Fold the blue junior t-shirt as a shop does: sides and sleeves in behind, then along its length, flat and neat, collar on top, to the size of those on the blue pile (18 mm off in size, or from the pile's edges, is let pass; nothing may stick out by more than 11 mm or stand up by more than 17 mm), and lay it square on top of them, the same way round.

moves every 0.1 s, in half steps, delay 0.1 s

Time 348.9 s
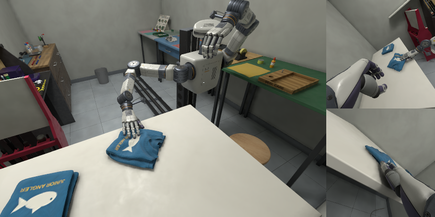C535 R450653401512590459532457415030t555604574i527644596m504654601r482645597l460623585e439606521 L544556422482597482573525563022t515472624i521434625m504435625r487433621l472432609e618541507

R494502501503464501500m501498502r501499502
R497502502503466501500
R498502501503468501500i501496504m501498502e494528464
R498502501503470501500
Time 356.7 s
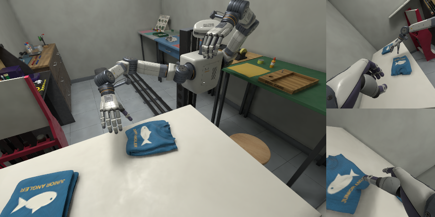C535 R441615379510595471531469410072t564533619i522617619m504623622r485626612l465617592e437589493 L544556422482597482573525563022t515472624i521434625m504435625r487433621l472432609e618541507

Rt482480497i500497501r501489505
Rt491492497r501493503l502496503
R502500499t493512500i500490500m500487500r500484502l502488507
R508502498503500501500t495515501e500500496
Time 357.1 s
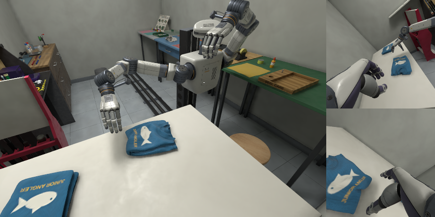C535 R441615379510595471531469410096t520489624i521602625m504607625r487609621l471607600e437589493 L544556422482597482573525563022t515472624i521434625m504435625r487433621l472432609e618541507

R513504495505500502500t498515501i500490500m500488500r500489500e501496490
R518508495508502502500t500512500i500491499m500488500r500489500l501490504e503490489
R519508494511502503500t500504500i500490500m500488500r500489500l500489503
R519510494511502503500t500504500i500496500m500494500r500489500l500490502
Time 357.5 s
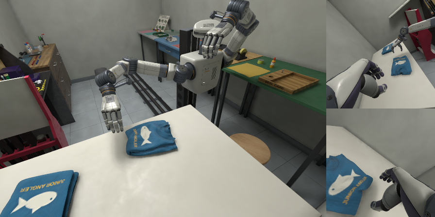C535 R443616378509596474531472409071t515506625i521590626m504592625r487593622l472595607e438588492 L544556422482597482573525563022t515472624i521434625m504435625r487433621l472432609e618541507

R521512493512500505500t500503500i500496500m500495500r500496500
R521514493511500503500t500511500i500495500m500499500r500497500
R523516492512500505500t500503500i500497500m500497500
R521520493512502505500t501514498i500492499m500495499
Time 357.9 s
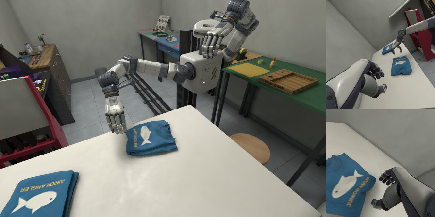C535 R446618377507598481531480407056t515512625i521583625m504583625r487584622l472584609e439585489 L544556422482597482573525563022t515472624i521434625m504435625r487433621l472432609e618541507

R519522494512502505500t500497500i500501500m500499500
R516524496514502504500
R516526496514502504500
R513526495514502504500t500496500
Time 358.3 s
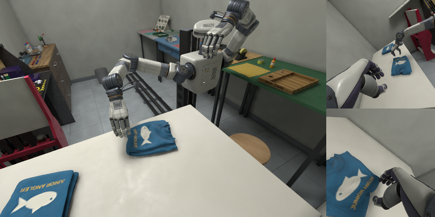C535 R450622376504599489531488406050t515516624i521580625m504581625r487583622l472585609e440582485 L544556422482597482573525563022t515472624i521434625m504435625r487433621l472432609e618541507

R513528495514502504500
R510528497514502504500
R508528498509500504500
R506526499
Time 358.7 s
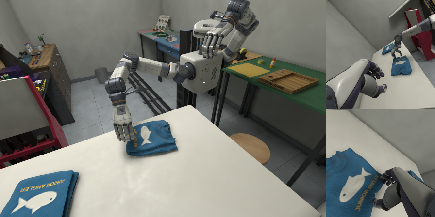C535 R452628376501600499529499404055t515512624i521582625m504582625r487583622l472585609e442579480 L544556422482597482573525563022t515472624i521434625m504435625r487433621l472432609e618541507

R504526500
R502526499
R502524499
R502522499
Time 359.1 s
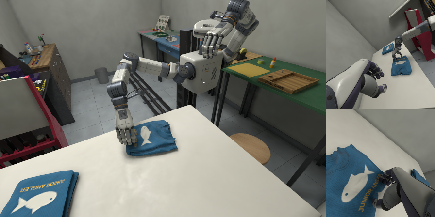C535 R453632376500600500530500405055t515512624i521582625m504582625r487583622l472585609e442580480 L544556422482597482573525563022t515472624i521434625m504435625r487433621l472432609e618541507

R502520499
R500518500
R500514500t500488500i500513500m500512500r500512500l500509498
Rt500474498i500524499m500528500r500524500l500518494
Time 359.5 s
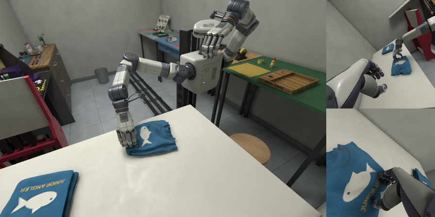C535 R453636376500600499530499405055t515511624i521581625m504582625r487583622l472585609e442581480 L544556422482597482573525563022t515472624i521434625m504435625r487433621l472432609e618541507

Rt500470495i500527496m500532498l500517494
R500506500503500501500t501475493i501520495m500526497
Rt501486494i501511495m500517496l500504498
Rt501494497
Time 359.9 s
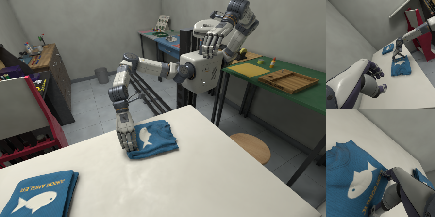C535 R453637376500600499530499405096t515484621i521607624m504611624r487606622l472603603e442581480 L544556422482597482573525563022t515472624i521434625m504435625r487433621l472432609e618541507

Rt501500500m500503499
Rt500506503i500503498m499499500
Rt499509504i500501499m499496501
Ri500500499m499494501
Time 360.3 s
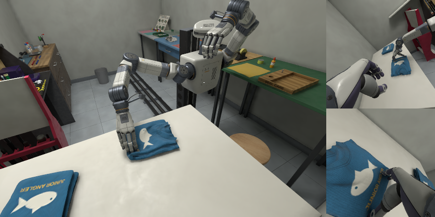C535 R453637376500600500530500405096t516479619i521611622m504618623r487606622l472604602e442580479 L544556422482597482573525563022t515472624i521434625m504435625r487433621l472432609e618541507

Rt500507503i501500500m500493502
Rt500505502m500493502
Rt500505502i500501500m500493502
Ri500500499m500493501
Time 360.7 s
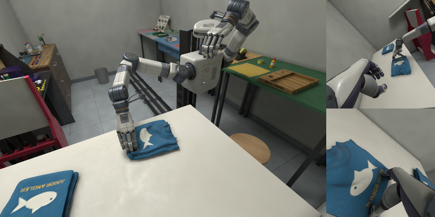C535 R453637376500600500530500405096t515487623i521608623m504612624r487606622l472604602e442580479 L544556422482597482573525563022t515472624i521434625m504435625r487433621l472432609e618541507

Ri499500500m500494501
Rt501503501i500499500m501494501
hold
Ri500498500
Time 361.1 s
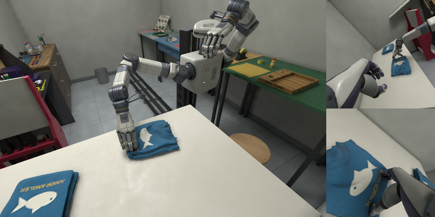C535 R453637376500600500530500405096t515489623i521607623m504607625r487606622l472604602e442580479 L544556422482597482573525563022t515472624i521434625m504435625r487433621l472432609e618541507

Rm500496501
Rt500501500i500499501
hold
hold
hold
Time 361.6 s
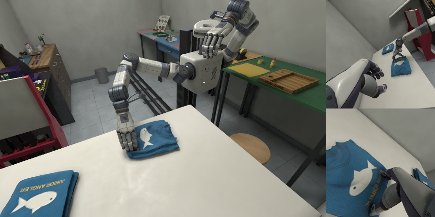C535 R453637376500600500530500405096t515489623i521607624m504606625r487606622l472604602e442580479 L544556422482597482573525563022t515472624i521434625m504435625r487433621l472432609e618541507

R500494500500500500500t501501500i500499500m500498501e497506504
R500482500499500498500
R503468501
R505460502497498499500t500499500m501500500
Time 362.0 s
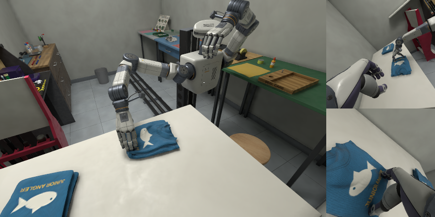C535 R453635376500600499530499405096t516490623i521605624m504604626r487606622l472604602e441581480 L544556422482597482573525563022t515472624i521434625m504435625r487433621l472432609e618541507

R512454500496498500500t499498500m500502499
R516454500495498498500
R521454497
R526456497496498497500m500501500
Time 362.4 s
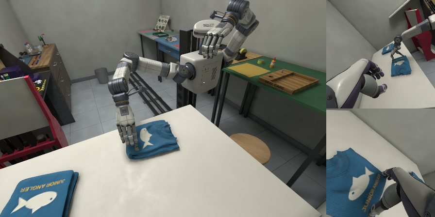C535 R456626376501600497531497405096t515488623i521605624m504606625r487606622l472604602e442579481 L544556422482597482573525563022t515472624i521434625m504435625r487433621l472432609e618541507

R535456497495498498500
R538460499495498498500
R540466498495498498500
R542472497e503494498
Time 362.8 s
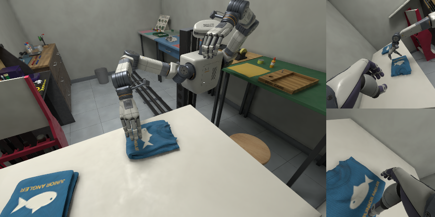C535 R462619375502600494532494405096t515488623i521605624m504606625r487606622l472604602e443577481 L544556422482597482573525563022t515472624i521434625m504435625r487433621l472432609e618541507

R541476495496498497500e503494498
R539480496496500497500e508484498
R533484498496500497500e512474500
R530488500e513472502
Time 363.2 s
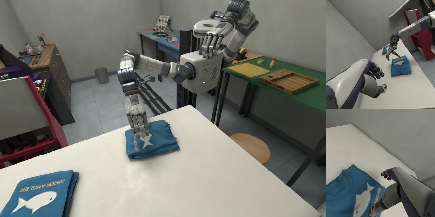C535 R469614374503600491532491406096t515488623i521605624m504606625r487606622l472604602e444575481 L544556422482597482573525563022t515472624i521434625m504435625r487433621l472432609e618541507

R518492499e509482500
hold
R502500499
hold
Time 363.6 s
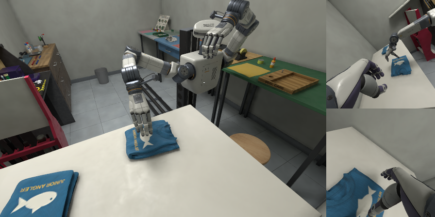C535 R473613374503599491532490406096t515488623i521605624m504606625r487606622l472604602e446571481 L544556422482597482573525563022t515472624i521434625m504435625r487433621l472432609e618541507

hold
R506500499t500511501i500483501m500488500r500489500l500491504
R511502496503500501500e510482494
R518502495504500503500t500514501i500486501m500488500r500489500l500493504e516474489
R519502494505502502500t500512500i500487500m500488500r500489500l500493503e520468487
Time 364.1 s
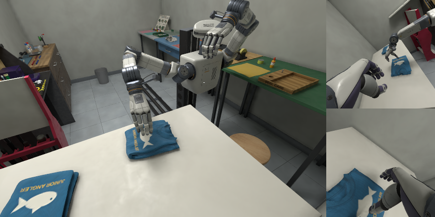C535 R474613374504600491532490406083t515496624i521592625m504597625r487598622l472597606e446570481 L544556422482597482573525563022t515472624i521434625m504435625r487433621l472432609e618541507

R524502494505502502500t500512500i500487500m500488500r500489500l500483503e523468485
R523504492505502502500t500512500i500488500m500488500r500489500l500482502e530462483
R527504492505502502500t500511500i500489500m500488500r500489500l500487500e533460481
R527504492505502502500t500510500i500495500m500488500r500488500l500496500e535458481
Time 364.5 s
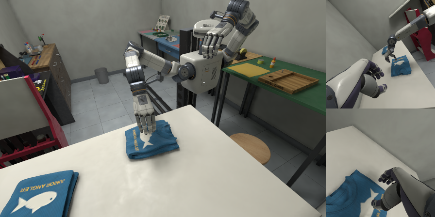C535 R478614373502600495532494405055t515510624i521577625m504584625r487585622l472581610e451564478 L544556422482597482573525563022t515472624i521434625m504435625r487433621l472432609e618541507

R529506491508502502500t500509500i500495500m500493500r500488500l500495500e537460477
R529508491508502502500t500502500m500495500r500494499e539462476
R531510490508502502500t500503500m500497500r500496499e541466475
R532512491508502502500i500499500m500499500r500499500e541466475
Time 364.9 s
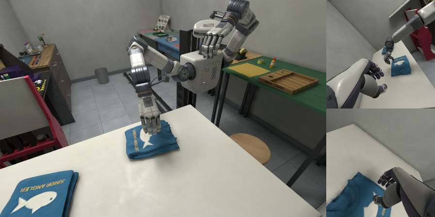C535 R483615371501600499530499405036t515521625i521570625m504573625r487572622l472573609e458556474 L544556422482597482573525563022t515472624i521434625m504435625r487433621l472432609e618541507

R532514491508502502500t500507499i500497499m500498499e542470472
R531516490508502502500t500502500i500499500m500499500e540472473
R529520491508502502500t500501500i500501500e539478471
R526522490508502502500e539480471
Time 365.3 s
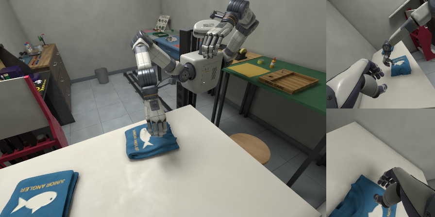C535 R489617370499600505529505404030t515525624i521568625m504570625r487571622l472572609e465550469 L544556422482597482573525563022t515472624i521434625m504435625r487433621l472432609e618541507

R525524491508504502500e537484472
R523524492508504502500e536486473
R521528493508502502500e533490473
R518530495506502503500e529492475
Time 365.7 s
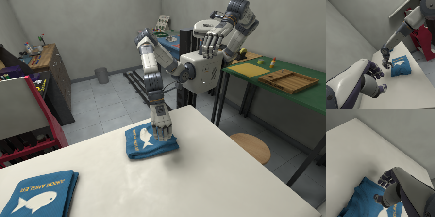C535 R493621368497599510527511404031t515524624i521570625m504570625r487571622l472572609e473547463 L544556422482597482573525563022t515472624i521434625m504435625r487433621l472432609e618541507

R513530495e523496480
R510530497e518498483
R506530499e511500487
R506530499
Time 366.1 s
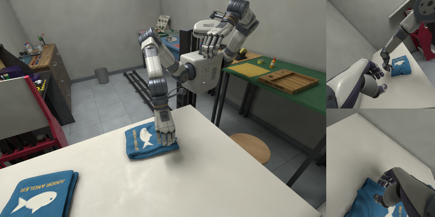C535 R496627367496599513526514404031t515524624i521570625m504570625r487571622l472572609e477546459 L544556422482597482573525563022t515472624i521434625m504435625r487433621l472432609e618541507

R504528500502500499500
R504528500
R502524499
R502524499
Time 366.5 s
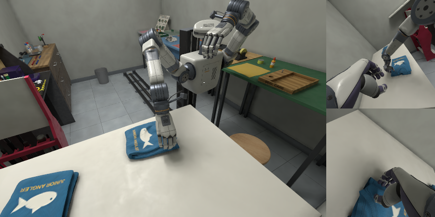C535 R497632367496599514526514405031t515524624i521570625m504570625r487571622l472572609e478547456 L544556422482597482573525563022t515472624i521434625m504435625r487433621l472432609e618541507

R500520500
R500518500
R501510497
Rr500496500l500497500
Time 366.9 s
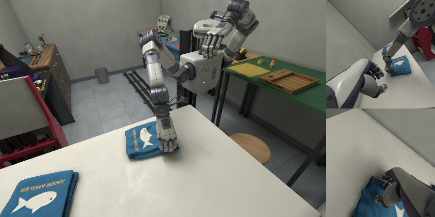C535 R497636367496599514526514405031t515524624i521570625m504570625r487571622l472572609e478548455 L544556422482597482573525563022t515472624i521434625m504435625r487433621l472432609e618541507

R502502495t500505499i500498499m500498499r500494500l500494500
R502502495t501509498i500496499m500497499
R502502492t501512497i500495499m500497499
Rt501509498
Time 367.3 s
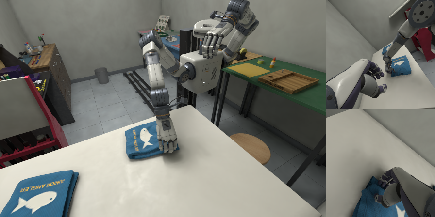C535 R498637366496599514526514405027t515527624i521568625m504568625r487566622l472567609e479548454 L544556422482597482573525563022t515472624i521434625m504435625r487433621l472432609e618541507

R502500495t500506499i500497500m500498500r500499500
R502500495i500498500r500498500l501499500
R502502492t500503500i500497500m500498500l501498500
Rt500503500m500498500r500497500l500497500
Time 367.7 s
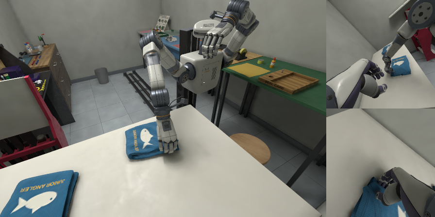C535 R498637365496599514526514405015t516535622i521564624m504566624r487564622l472566609e479548453 L544556422482597482573525563022t515472624i521434625m504435625r487433621l472432609e618541507

Rt500504500i500497500m500497500
Rt500504499i500497500m500497500r500497500l500497500
Rt500504499m500497500
R501500497t500505499i500497500m500497500r500497500l500497500
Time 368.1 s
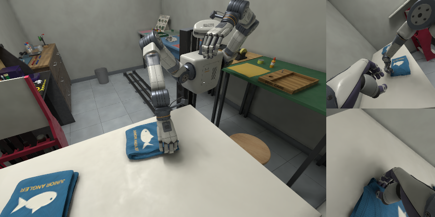C535 R498637365496599514526514405010t516537623i521561624m504563624r487561622l472563609e479549452 L544556422482597482573525563022t515472624i521434625m504435625r487433621l472432609e618541507

Ri500497499
Rt500504499r500498500l500498500
Rt500504499i500497499m500498500r500498500l500498500
hold
Rr500498500
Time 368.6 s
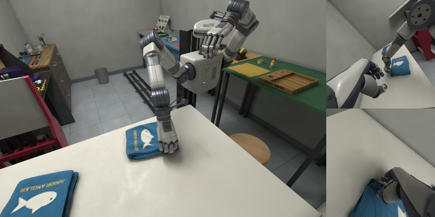C535 R498637364496599514526514405005t515540622i521559624m504560625r487558622l472559609e479549452 L544556422482597482573525563022t515472624i521434625m504435625r487433621l472432609e618541507

Rt501504499i500497500m500498500l500499500
hold
Rt500505498m500498499r500499500l500499500
Ri500496499m500498499r500498500l501498500
R500498500m500498499
R500494500t500505499
R501490497
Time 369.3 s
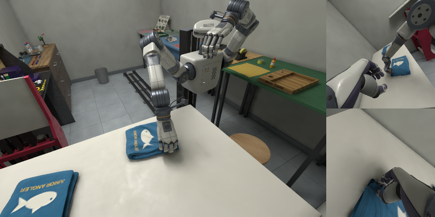C535 R498637364496599514526514405003t516540622i521557625m504558625r487555622l473557609e479549452 L544556422482597482573525563022t515472624i521434625m504435625r487433621l472432609e618541507

R501488497
R501488497t500502499i499499499m500501500r500503500l499503500
R501490497t500490501i500508501m500509501r500510500l499510501
R503492496t499479502i500517501m500516501r500521500l498518501
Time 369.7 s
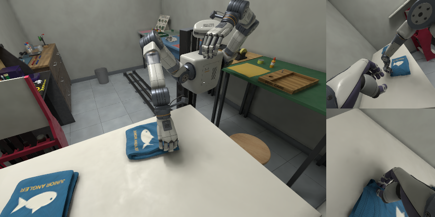C535 R498635364496599514526514405003t516540623i521558625m504559625r487556622l472558609e479548453 L544556422482597482573525563022t515472624i521434625m504435625r487433621l472432609e618541507

R503492496t499477502i500519501m500516501r500517500l500516501
Ri500513500m500512500l500514499
R501494497t500492500r500506499l501508499
R502494499l501505499
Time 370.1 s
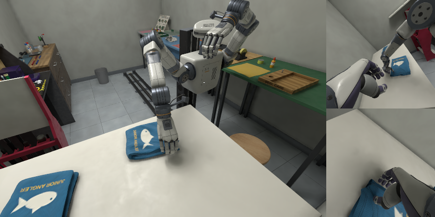C535 R499634363496599514526514405044t515518625i521577626m504577626r487574622l472577610e480548453 L544556422482597482573525563022t515472624i521434625m504435625r487433621l472432609e618541507

R500490500
R500486500
R500480500
R497476499497500499500
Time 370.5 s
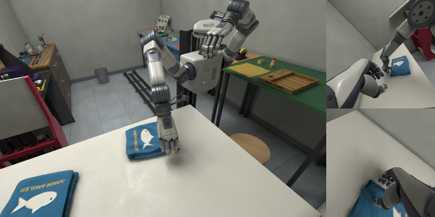C535 R499631363496599514526514405047t515516624i521578625m504578625r487578621l472580609e480548453 L544556422482597482573525563022t515472624i521434625m504435625r487433621l472432609e618541507

R494474501
R487472501495500498500
R481472499495498498500
R474474498495498498500
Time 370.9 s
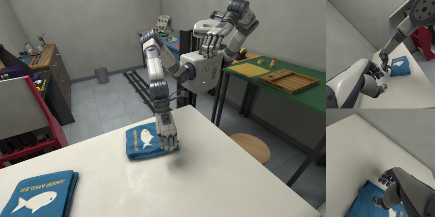C535 R497626363497599511526512404047t515516624i521578625m504578625r487578621l472580609e479547455 L544556422482597482573525563022t515472624i521434625m504435625r487433621l472432609e618541507

R467480498495500498500
R462482498495500498500
R460484497492500498500
R460488497
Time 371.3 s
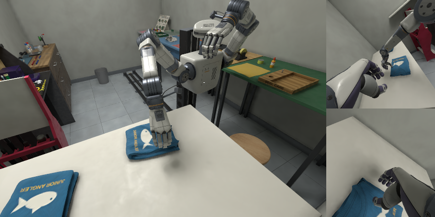C535 R491622363498600508527508404047t515516624i521578625m504578625r487578621l472580609e475547459 L544556422482597482573525563022t515472624i521434625m504435625r487433621l472432609e618541507

R459492496495498498500
R460494495495498498500
R461494496492500498500
R464496497
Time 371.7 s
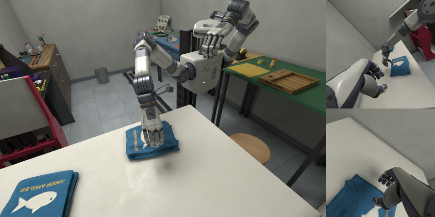C535 R484621362499600504528504404047t515516624i521578625m504578625r487578621l472580609e470550461 L544556422482597482573525563022t515472624i521434625m504435625r487433621l472432609e618541507

R467498498495500498500
R476500498e478518505
hold
hold
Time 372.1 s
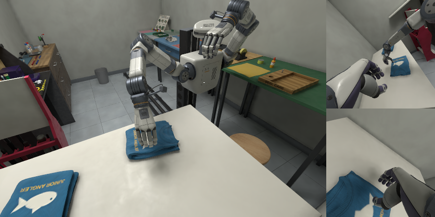C535 R478620361500600500528500404047t515516624i521578625m504578625r487578621l472580609e465553463 L544556422482597482573525563022t515472624i521434625m504435625r487433621l472432609e618541507

hold
Rt500501500i500499500m500499500r500499500l500499500
R504504500
R506510499503500501500
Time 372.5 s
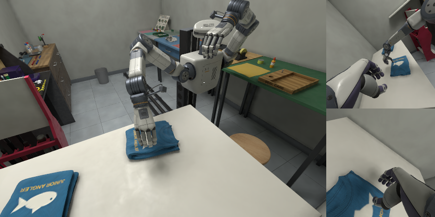C535 R478620361500600500528500404046t515516624i521577625m504578625r487577621l472580609e465554463 L544556422482597482573525563022t515472624i521434625m504435625r487433621l472432609e618541507

R511516499504500503500
R511520496505502502500
R514524497505502502500
R512526498505502502500
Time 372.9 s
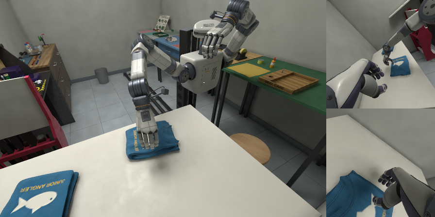C535 R480623361499600503527503404045t515517624i521577625m504577625r487577621l472579609e466553461 L544556422482597482573525563022t515472624i521434625m504435625r487433621l472432609e618541507

R512528498505502502500
R510528497505502502500
R510530497505502502500
R505530497505502502500
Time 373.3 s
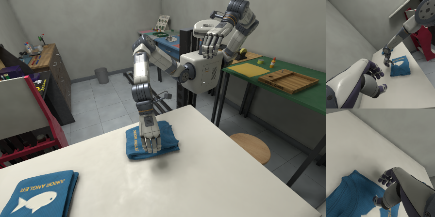C535 R482629361498600507526507404045t515517624i521577625m504577625r487577621l472579609e468553458 L544556422482597482573525563022t515472624i521434625m504435625r487433621l472432609e618541507

R504528500
R503526498503500501500
R503522501
R502518499
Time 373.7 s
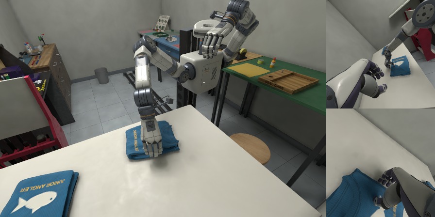C535 R483634360498600509525509404045t515517624i521577625m504577625r487577621l472579609e470554455 L544556422482597482573525563022t515472624i521434625m504435625r487433621l472432609e618541507

R501514497
R503514496
R502510495e509498491
R502508495e513496490
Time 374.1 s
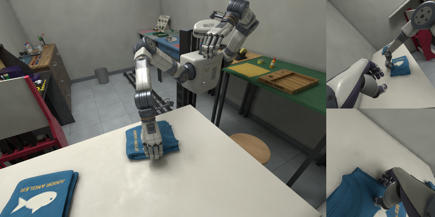C535 R483637360498600509525510404045t515517624i521577625m504577625r487577621l472579609e470555454 L544556422482597482573525563022t515472624i521434625m504435625r487433621l472432609e618541507

R501506493
R502508495
R500508496t501502500
Rt501503500
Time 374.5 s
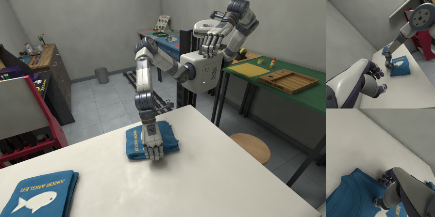C535 R483637359497600509525510404048t514514624i521577625m504577625r487577621l472579609e472555452 L544556422482597482573525563022t515472624i521434625m504435625r487433621l472432609e618541507

R498506501i500499500r500497500l500496500
R499506503t501510499i500495499m500498499r500494500l500494500
R498506505t502519497i500491499m500495499
R498506505500500500500t502527494i500487497m500492498l500497500
R498506505t502526494i500488498m500492499r500497500l500497500
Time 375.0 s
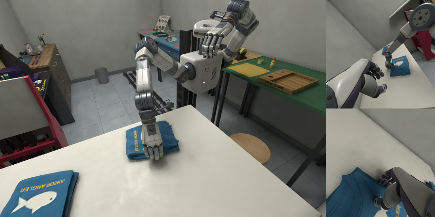C535 R483637360497600510525510404040t515519624i521572625m504575625r487572621l472574609e472555452 L544556422482597482573525563022t515472624i521434625m504435625r487433621l472432609e618541507

R497506504t502519495i499490498m500492499r500495500l500495500
R498504505502500499500t501512497i499492499m500493500r500494500l500494500
R497504506i500493499m500494499r500494500l500493500
R497504506i500493499m500495500r500494500l500494500
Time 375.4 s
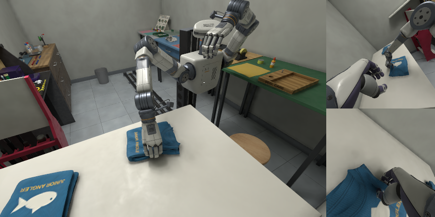C535 R483637360497599510525510404008t516541619i520562623m504566624r487567621l472569609e471554453 L544556422482597482573525563022t515472624i521434625m504435625r487433621l472432609e618541507

R497504506503500501500t501507498i500492498m500495499r500495500l500495500
R499504507t501506498i500493498r500496500l500496500
R499504507t501508497i500492498m500495499r500496500l500497500
R498504508503500501500t501511496i500490497m500495499
